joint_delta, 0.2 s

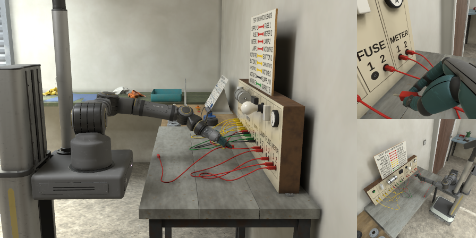R joints -95 88 -80 97 36 36 129, 548 209 106, 78 13 -62, 16 -99 0, 0, tips 13 31 104, 13 49 105, 4 34 54. Torso joints 559. Base. Camera 329 -1148 499, 2 98 -21, 100 -2 0

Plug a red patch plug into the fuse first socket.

R669616446274489621671500t504531483i507469482m500500500 B500500500
